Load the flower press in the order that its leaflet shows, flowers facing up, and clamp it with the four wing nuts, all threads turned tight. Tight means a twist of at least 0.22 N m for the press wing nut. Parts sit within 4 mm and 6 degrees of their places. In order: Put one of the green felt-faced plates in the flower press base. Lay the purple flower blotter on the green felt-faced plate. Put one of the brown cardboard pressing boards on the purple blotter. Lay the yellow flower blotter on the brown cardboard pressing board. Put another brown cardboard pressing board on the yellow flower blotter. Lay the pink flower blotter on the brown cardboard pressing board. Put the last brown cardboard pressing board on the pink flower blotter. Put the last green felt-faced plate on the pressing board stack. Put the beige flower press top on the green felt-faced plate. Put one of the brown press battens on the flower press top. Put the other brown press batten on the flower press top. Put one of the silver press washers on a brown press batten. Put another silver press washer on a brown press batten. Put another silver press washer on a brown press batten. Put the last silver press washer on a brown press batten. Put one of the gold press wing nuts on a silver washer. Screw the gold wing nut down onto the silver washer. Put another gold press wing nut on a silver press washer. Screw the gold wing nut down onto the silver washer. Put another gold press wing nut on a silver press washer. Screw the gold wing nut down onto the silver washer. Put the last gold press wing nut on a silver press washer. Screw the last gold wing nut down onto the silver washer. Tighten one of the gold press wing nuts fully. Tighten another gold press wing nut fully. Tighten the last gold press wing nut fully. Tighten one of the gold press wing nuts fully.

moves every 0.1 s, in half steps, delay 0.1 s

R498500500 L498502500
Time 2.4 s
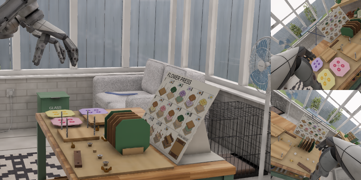C510 R433545610500600500598500518104t509490633i525612635m507613635r489613631e377533533 L404558727500600500402500482104t509510633i525388635m507387635r489387631e331529796

B501496502
B504485508
B508471515
R501506490 L501500490 B511459522
B514450527
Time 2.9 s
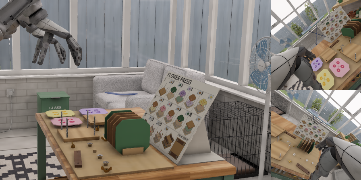C510 R439544607500600500598500522104t509490633i525612635m507613635r489613631e386533527 L405558722500600500402500478104t509510633i525388635m507387635r489387631e330529788

B516445529
B517443529
B515446528
B512454525
B510466520
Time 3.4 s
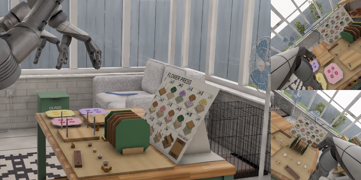C510 R456544596500600501595499532104t509490633i525612635m507613635r489613631e416531519 L410557707500600501405500468104t509510633i525388635m507387635r489387631e322529769

B507479512
hold
hold
hold
hold
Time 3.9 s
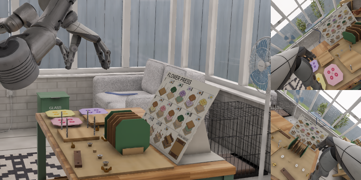C510 R460544596500600500594500534104t509490633i525612635m507613635r489613631e421531517 L412558706500600500406500466104t509510633i525388635m507387635r489387631e322528765

hold
hold
hold
hold
hold
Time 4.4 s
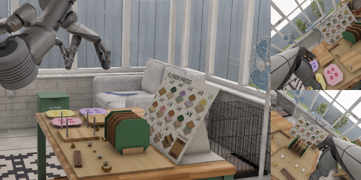C510 R461545596500600500594500534104t509490633i525612635m507613635r489613631e421531517 L413558706500600500406500466104t509510633i525388635m507387635r489387631e323529765

hold
R498500502i500501500 L496500502500500500500
R498500500500500500500t499495498i500508497m500503498r500501499
R496500502t498485493i500513493m500513493r500508496
Rt497477487i500524483m500518488r500516490
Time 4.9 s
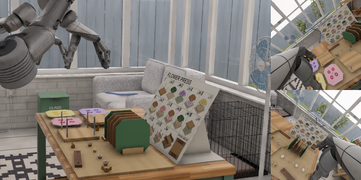C510 R460544596500600500594500534104t508485631i525619632m507617633r489615630e421531517 L412558706500600501406500466104t509510633i525388635m507387635r489387631e323528765

Rt498477484i500522481m500523482r500523483
Rt499485488i500516485m500515487r500522482
Ri500508491m500510491r500514488 L498504504
Ri500503496m500505495r500506494
hold
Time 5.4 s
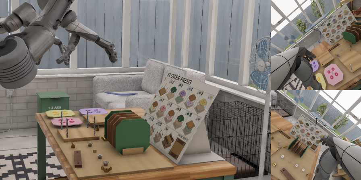C510 R460544596500600500594500534104t506461615i525642613m507641614r488643609e421531517 L412558706500600501406500466104t509510633i525388635m507387635r489387631e323528765

Rm500502498
R498506500
R500514492498500504500
R499524482497502510500
R500534470495502516500
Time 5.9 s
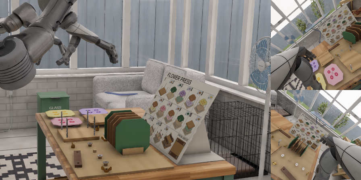C510 R461547594497600499594503533104t506461615i525642612m507643612r488643609e420532515 L412558706500600501406500466104t509510633i525388635m507387635r489387631e323528765

R502544460495502520500
R499552450493504524500
R495560442496504530500
R489566440500504536500
R478562457510508540500
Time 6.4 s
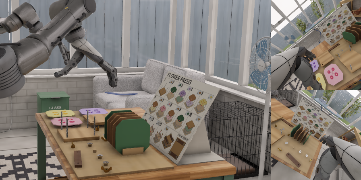C510 R459562579472596496591528531104t506461615i525642612m507643612r488643609e414537506 L412558706500600501406500466104t509510633i525388635m507387635r489387631e323528765

R464544492524510541500e462536456
R456516536538514540500e468534466
R452484575550520542500e477530477
R451456597556524547500e483532487
R451432601561526553500e486536491
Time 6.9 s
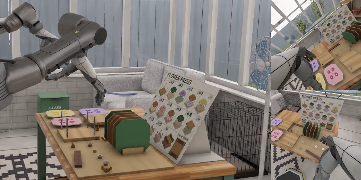C510 R447562591440572535580550533104t506461615i525642612m507643612r489643609e410545503 L412558706500600501406500466104t509510633i525388635m507387635r489387631e323528765

R457412594563530563500e486540493
R464394584562530575500e486544495
R479380567560530585500t500499499e486544497
R496372548559528595500e484548497
R519370529555524607500e484552499
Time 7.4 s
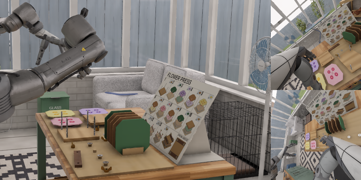C510 R440529612433491573545574550104t506461615i525642612m507643612r489643609e411553506 L412558706500600501406500466104t509510633i525388635m507387635r489387631e323528765

R544376508552518618500e484554503
R570392491550512626500e482556503
R591414475549504632500e480556503
R610444464547494636500e480556505
R622476458545486640500e480556507
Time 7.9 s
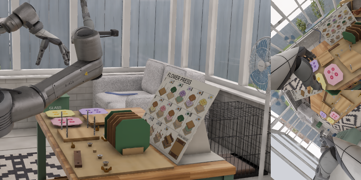C510 R464500606502416555467551579104t506461615i525642612m507643612r489643609e410563510 L412558706500600501406500466104t509510633i525388635m507387635r489387631e323528765

R628512460545478642500e478558509
R629548468547470642500e478552509
R619582478549462642500e478548509
R600604493549456640500e478544507
R573612510551450636500e480538503
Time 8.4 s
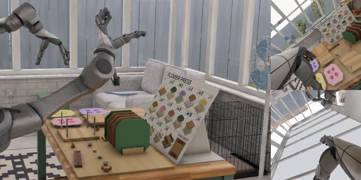C510 R501516597582460542442445561104t506461615i525642612m507643612r489643609e407576515 L412558706500600501406500466104t509510633i525388635m507387635r489387631e323528765

R543608528553446630500e484526499
R510596548550444624500e486516495
R479580565546438620500e488508491
R450564579544434614500e493496484
R426548586541434608500e493486474
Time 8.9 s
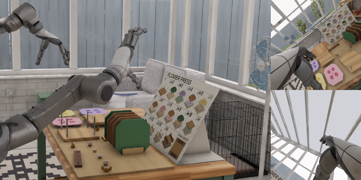C510 R502544610553520582523403509104t506461615i525642612m507643612r489643609e403586521 L412558706500600501406500466104t509510633i525388635m507387635r489387631e323528765

R426546574537438606500e489504489
R441544559529444603500e501482478
R474532531516458585500e511474481
R522538497503476564500e511498513
R551546475496488548500e508514536
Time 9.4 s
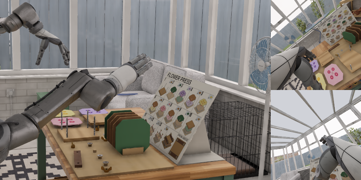C510 R494557620494518598585450514104t506461615i525642612m507643612r489643609e405584522 L412558706500600501406500466104t509510633i525388635m507387635r489387631e323529765

R555554469494492538500e508518544
R543558472496492534500e508516544
R527556479498490534500e508514540
R515554483500490530500e508508536
R507550488499490528500e510504534
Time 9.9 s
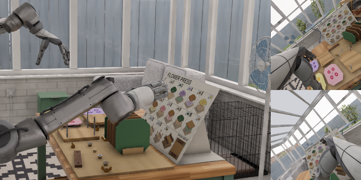C510 R504572613479514597595481524104t506461615i525642612m507643612r489643609e407589533 L412558706500600501406500466104t509510633i525388635m507387635r489387631e323528765

R500542492501490524500e509500530
R494538496501490520500e509498524
R492530498501490516500e511494519
R492524500501492514500e511492515
R492516500502494510500
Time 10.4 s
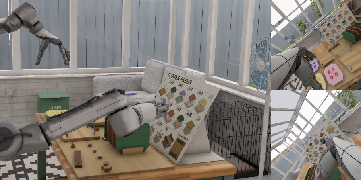C510 R503581611468506594595498532104t506461615i525642612m507643612r489643609e408591540 L412558706500600501406500466104t509510633i525388635m507387635r489387631e323528765

R494510502
hold
R496500500498500500500
hold
hold
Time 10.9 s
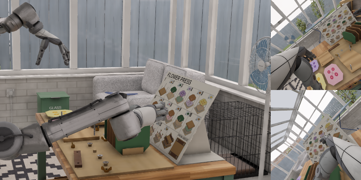C510 R503583611466505594594500534104t506461615i525642612m507643612r489643609e408591541 L412558706500600501406500466104t509510633i525388635m507387635r489387631e323528765

R496500502
hold
R494500502
R492500502
R494500502
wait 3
Lt500503499i500496498m500499499
Lt499511495i500486493m500491495r500496498
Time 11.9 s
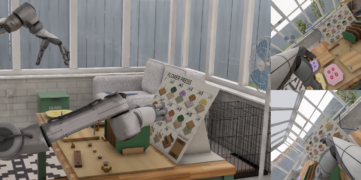C510 R502583611466505594594500534104t506461615i525642612m507643612r489643609e408591541 L412558706500600501406500466104t509510633i525387635m507387635r489387631e323528765

Lt498521489i500474484m500485491r500486492
Lt498524485i500476481m500478484r500477484
Lt498518487i500484484m500481484r500477483
Lr500487488
Lm500492493r500494493
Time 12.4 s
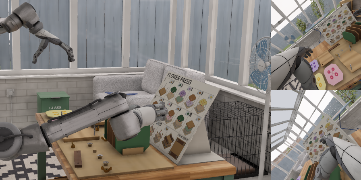C510 R502583611466505594594500534104t506461615i525642612m507643612r489643609e408591541 L412558706500600501406500466104t506533622i525359614m507363617r489362614e323528765

Lr500496495
Lt500501499
R496504502t500501500i500497503m500497503r500497503 Lt500501499
R496516500t500503502i500495505m500495505r500495505
R496532498498502502500t500504503m500495505r500495505
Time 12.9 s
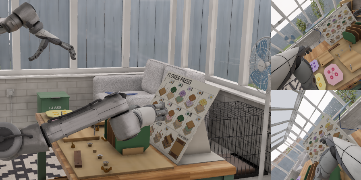C510 R502583611466505594594500534104t506461615i525641613m507641614r489641610e408591541 L412558706500600501406500466104t506539615i525358612m507357612r488357608e323528765

R496554500t501506504i500495505m500495505r500495505
R494568502t500502501i500499500m500499500
R492572504t499507505i500496503m500498501
R492566504t500501501i500498502m500498502
R492550504t499505503i500497502m500498501
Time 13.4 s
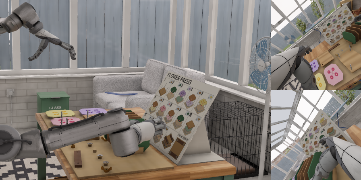C510 R502599611467505594594501533104t506468620i525635619m507636618r489635616e406594545 L412558706500600501406500466104t506539615i525358612m507357612r488357608e323528765

R494532504t500499499i500500501m500499502
R494514502t500499499
Rt500498498i500501500m500500501
hold
hold
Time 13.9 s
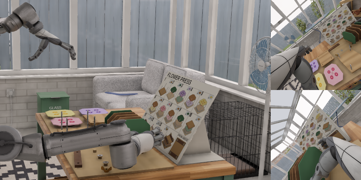C510 R502605612467505594594501533104t506468619i525634620m507635621r489635616e406595547 L412558706500600501406500466104t506539615i525358612m507357612r488357608e323528765

hold
hold
R496498498
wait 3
R493502512
R489504523
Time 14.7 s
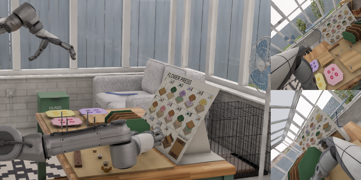C510 R502605612467505594594501533104t506468620i525634620m507635621r489635616e406595547 L412558706500600501406500466104t506539615i525358612m507357612r488357608e323528765

R485506527
R485506527
R487506525500500498500
R487506523
hold
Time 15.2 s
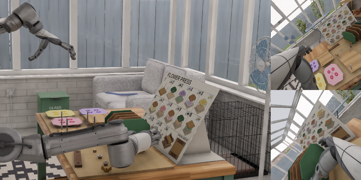C510 R500607619467505594594500533104t506468620i525634620m507635621r489635616e405597550 L412558706500600501406500466104t506539615i525358612m507357612r488357608e323528765

hold
R494498502
hold
Rt500500501i500498502m500498502r500498502
Ri500494505m500494505r500494505
R496498500498500500500t500501500i500491507m500491507r500491507
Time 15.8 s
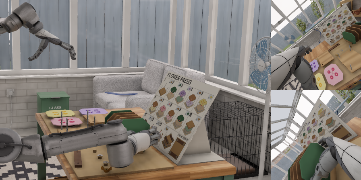C510 R499607620467505594594500533104t506468620i525632622m507632623r489633618e404597550 L412558706500600501406500466104t506539615i525358612m507357612r488357608e323528765

Ri500489508m500489508r500489508
Ri500489507m500489507r500489507
R494500502i500498501m500494504r500494504
Rt500501501i500497501m500499500r500499500
Rt500504503i500496502r500499500
Rt499506504i500494503m500500499
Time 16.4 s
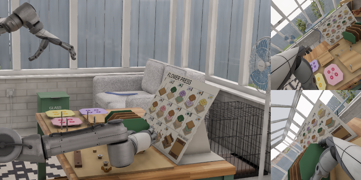C510 R500607619467505594594500533104t507470621i525624629m507621630r489622626e405597550 L412558706500600501406500466104t506539615i525358612m507357612r488357608e323528765

Rt499506504m500499500r500499500
Rt499505503i499493502m500498500
Rt499502500
Rt498497498i499493503m500497501
Rt497496497r500499501 L498506506t500499500i500502502m500502502r500502502
R494498498504498502500t497496497i500493503 L511520521t500497502i500506505m500506505r500505505
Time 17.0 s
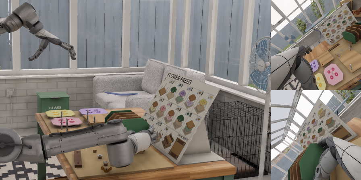C510 R500607620467505594594500533104t507477626i525623629m507620631r489622626e405597550 L412558706500600501406500466104t506539615i525358612m507357613r488357608e323529765

R496496496508498504500t497496497r500498501 L526536541498500498500t500496503i500506506r500508508
R496490498t497495497r500497501 L541552560t501494504i500505505m500505505r500505505
R496478500t497495497r500497501 L548564570496500498500i500504504m500504504r500505505
R496466500496500500500t497496497 L550568574496500496500t500496505i500505504m500504504r500503503
R496456500494500498500t497496497 L552568574496498496500t499496503i500504502m500502501r500503502
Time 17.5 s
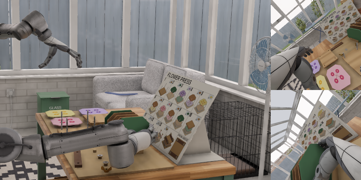C510 R500603619466501594594500534104t507477626i525622629m507619631r489621627e405597550 L422569719500600499406499466104t506533619i525366619m507365620r489365617e321536765

R496458500482500493500t497496497 L554568573496498496500t500500501i500501501m500501501
R496468502469500490500t497496497 L554568573t500497502i500501501m500501501
R498476502465500488500t497496497 L552570574498500496500t499492504i500504502m500503501
R496478502465500486500t497496497i499494502 L554568573498500494500t500499500i500501500m500501500e547530480
R496480504465500486500t497497497 L554568573498500494500t500503499i500499500m500500501e557532475
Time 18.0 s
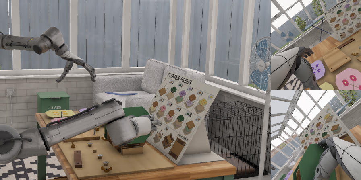C510 R500596619467525591594500534104t507476626i525621630m507619631r489621627e407593542 L438587738501600495406500466104t507526624i525371622m507369622r489367618e325546763

R496482504463500486500t497497497r500498501 L552568572498498496500m500499500e561536471
R496482504463500488500t497497497 L547574566498498496500i500499500e559536469
R494482506463500488500t497497497r500497501 L541580558
R494484506465500486500t497497497 L528586541500500496500
R494482506465500486500t497497497 L515584523
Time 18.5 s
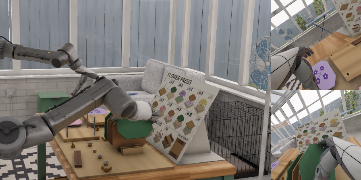C510 R500592619473557578594500533104t507477626i525621630m506619631r489620627e411585538 L451606755503600492406500466104t506531623i525368622m507368622r489367618e334555758

R492482508463500488500t497497497 L505556512
R492484508463500488500t497496497
R491484510465498486500t497496497
R491484510465498486500t497495497
R489486515463500488500t497496497
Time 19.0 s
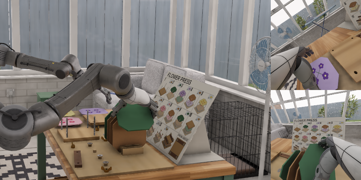C510 R499589620482582554594499533104t507477626i525621629m506619631r489621627e417577538 L452615757505600493406502466104t506531623i525368622m507368622r489367618e335559756

R485486519463500488500t497497497
R475490527465498488500t497497497
R464492538467498488500t497496497
R445496553476500491500t497495497e506492508
R429500568484500495500t497495497
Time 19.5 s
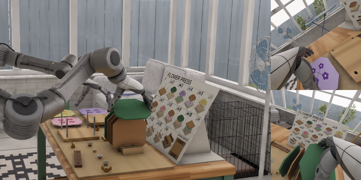C510 R494586625492596526594499534104t507477626i525622629m506619631r489621627e421572545 L452615757505600493406502466104t506531623i525368622m507368622r489367618e335559756

R422506572488500497500t497496497
R422506574488498497500t497496497
R422504574488498497500t497497497
R422504574488500497500t497497497i500494502
R422506574488500497500t497497497
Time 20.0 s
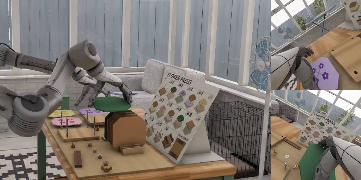C510 R474587644496599515594499533104t507477626i525621630m506619631r489620627e421575559 L452615757505600493406502466104t506531623i525368622m507368622r489367618e335559756

R422506574488498497500t497497497
R422506574488498497500t497496497
R424506572488500497500t497495497e498498542
R425512570488500497500t497496497e494500540
R431520566490500497500t497497497e490506537
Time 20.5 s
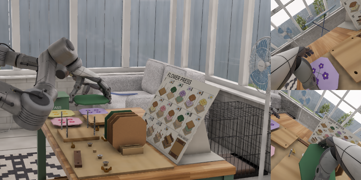C510 R453588663500600504594499534104t507477626i525621629m507619631r489620627e420575578 L452615757505600493406502466104t506531623i525368622m507368622r489367618e335559756

R448540549494500498500t497496497
R467558528496498500500t497495497
R485560513t497496497 L500502500
R490550506t497497497
R494530504t497496497
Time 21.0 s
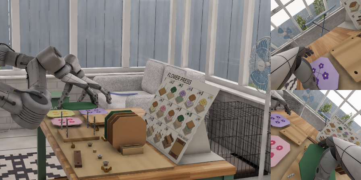C510 R444600672501600499594499534104t507478626i525621629m507619631r489620627e415580584 L453615757505600493406502466104t506531623i525368622m507368622r489367618e335559756

Rt497495497
R496502502t497496497
Rt497497497
Rt497496497
Rt497495497
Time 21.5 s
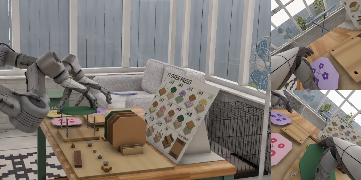C510 R443603672501600499594499534104t507478626i525621629m507619631r489621627e415581584 L452615757505600493406502465104t506531623i525368622m507368622r489367618e335559756

R500502502t497496497
Rt497497497 L496504502
R498502504t497496497
Rt497495497
R498502502t497495497
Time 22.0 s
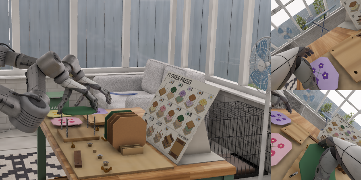C510 R444603672501600499594499534104t507477626i525621629m507619631r489620627e415581584 L452616757505600493406502466104t506531623i525368622m507368622r489367618e335559756

Rt497496497
R498506500500502500500t497496497 L500508502
R498514500502502502500t497497497 L500522502
R498524500t497496497 L500532500
R498530500502500500500t497496497 L500536498
R498536502t497495497 L500534500
